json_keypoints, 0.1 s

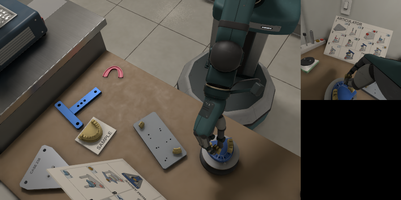R 698 66 106, 22 39 -89, 89 -46 2, 1, tips 15 35 124, 16 60 126, 6 44 66. Camera 987 71 797, -45 -27 -85, -39 92 -9
{"arm": {"points": [672.2, 19.1, 213.3, 689.0, 70.9, 105.8, 707.9, 61.2, 106.2], "thumb": [15.3, 35.4, 124.4], "index": [16.0, 59.7, 125.9], "middle": [6.3, 43.7, 66.3]}}

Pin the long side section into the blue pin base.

{"arm": {"points": [669.3, 18.0, 201.2, 688.5, 70.0, 94.3, 706.3, 60.8, 95.0], "thumb": [16.5, 40.3, 123.2], "index": [16.6, 54.7, 124.6], "middle": [6.2, 43.7, 66.2]}}
